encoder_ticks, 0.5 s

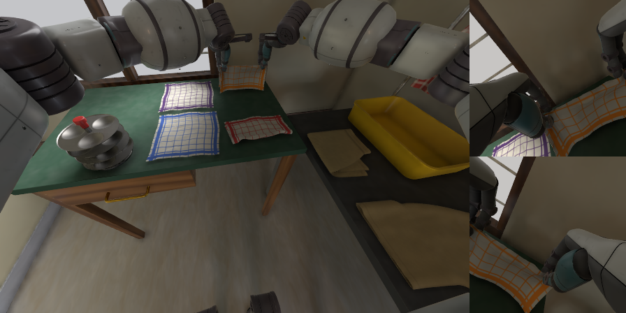R joints 127 47 -91 80 -123 48 -132, 1011 -306 918, 26 2 -97, 97 -2 26, 0, tips 19 55 152, 29 71 156, 6 70 152. L joints 129 11 -95 68 48 -60 70, 1013 -118 919, 26 -4 -97, -97 2 -26, 0, tips 24 -56 150, 30 -75 153, 5 -63 154. Torso joints 288. Base. Head -12 52. Camera 250 -15 1231, 61 -12 -78, -20 -98 0
3495,2582,1008,2953,644,2594,541,0,19,55,152,29,71,156,6,70,152,3520,2168,964,2816,2598,1365,2844,0,24,-56,150,30,-75,153,5,-63,154,288,0,0,2048,1917,2635

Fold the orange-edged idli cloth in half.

3497,2595,1019,2977,597,2569,566,0,23,73,145,29,53,149,6,69,152,3539,2183,953,2859,2537,1357,2906,0,24,-67,146,30,-67,150,6,-57,151,288,0,0,2048,1916,2635
